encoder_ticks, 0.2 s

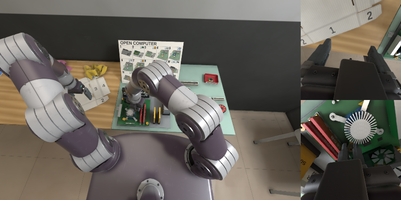R joints -45 43 33 77 0 27 -118, 362 109 44, -1 0 -100, 30 95 -1, 15. L joints 37 23 30 94 0 32 -38, 369 425 152, 1 0 -100, 0 -100 0, 94. Torso joints 805. Base. Camera 8 5 807, 48 2 -88, 5 -100 0
1541,2535,2423,2928,2050,2358,706,15,2474,2313,2387,3121,2050,2414,1620,94,805,0,0,2048

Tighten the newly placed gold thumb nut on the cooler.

1539,2533,2424,2929,2046,2354,1043,0,2475,2313,2387,3120,2050,2415,1620,94,805,0,0,2048
